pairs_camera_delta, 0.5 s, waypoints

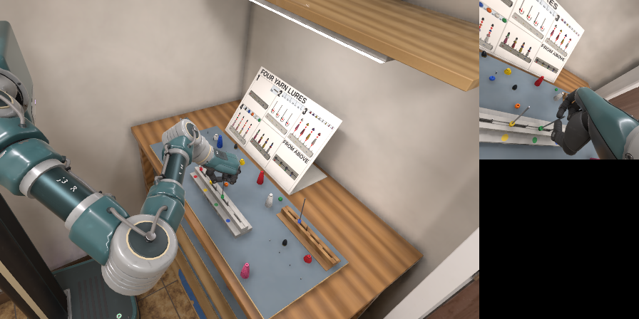R -40 66 874, 1 75 67, 97 -17 18, 0, tips 17 34 107, 20 52 108, 7 45 63, -10 42 56, -22 41 51. Camera 750, 10 -75 -66

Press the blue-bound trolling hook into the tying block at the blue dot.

position x=+10 y=+8 z=-12 rotation rx=+0.0 ry=-0.1 rz=+0.1 grip=+18 thumb thumb_x=-1 thumb_y=-10 thumb_z=-1 index index_x=-2 index_y=+17 index_z=+0 middle middle_x=-1 middle_y=-1 middle_z=+10 ring ring_x=+0 ring_y=-2 ring_z=+8 little little_x=+1 little_y=-2 little_z=+7
